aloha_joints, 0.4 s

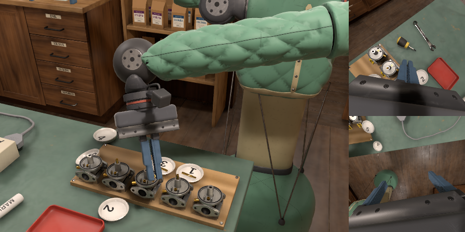R joints 19 113 0 110 118 -100 19, 516 -619 324, 0 0 -100, 0 -100 0, 110. L joints 107 -3 -104 76 -102 90 -72, 861 -231 113, 47 29 -84, 52 -85 0, 4. Torso joints 517. Camera 1318 -61 553, -81 -23 -54, -27 96 0
[1.866, -0.045, -1.817, 1.319, -1.777, 1.577, -1.248, 0.03, 0.337, 1.977, 0.004, 1.926, 2.058, -1.752, 0.332, 1.00, 0.517]

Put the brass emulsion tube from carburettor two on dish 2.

[1.768, -0.140, -1.708, 1.035, -1.602, 1.589, -1.330, 0.00, 0.337, 1.977, 0.005, 1.926, 2.058, -1.752, 0.332, 1.00, 0.517]
